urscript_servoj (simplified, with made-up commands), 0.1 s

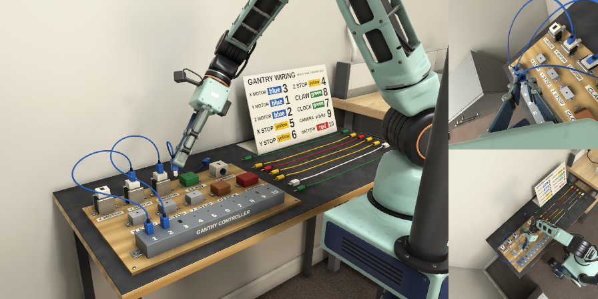R joints -58 26 -49 114 65 68 -94, 405 297 177, -11 60 -79, 91 -26 -33, 16. Torso joints 307. Base. Camera -309 676 514, 76 -53 -37, -58 -82 -1
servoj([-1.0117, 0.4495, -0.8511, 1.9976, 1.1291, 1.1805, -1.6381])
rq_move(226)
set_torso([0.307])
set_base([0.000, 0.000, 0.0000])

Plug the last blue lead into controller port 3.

servoj([-1.0713, 0.4200, -0.7876, 2.1241, 1.1706, 0.9866, -1.9294])
rq_move(255)
set_base([0.000, 0.000, 0.0001])
